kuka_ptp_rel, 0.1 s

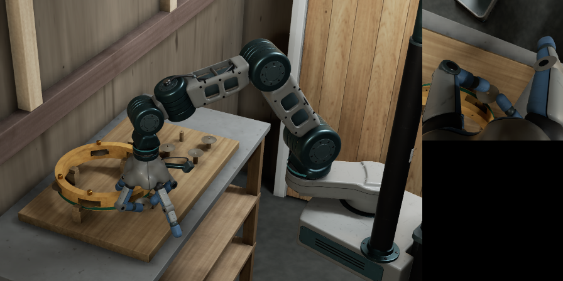R joints -36 -24 26 89 0 66 -21, 402 462 914, 0 0 -100, 15 99 0, 23, tips 0 -20 129, 114 0 146, 0 22 129, -114 0 146. Torso joints 530. Camera -557 1405 1928, 54 -66 -52, -76 -65 4

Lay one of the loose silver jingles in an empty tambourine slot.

PTP_REL {A1 0.16, A2 0.47, A3 0.76, A4 -1.12, A5 -0.03, A6 0.36, A7 -0.60}
GRIP(7.6)
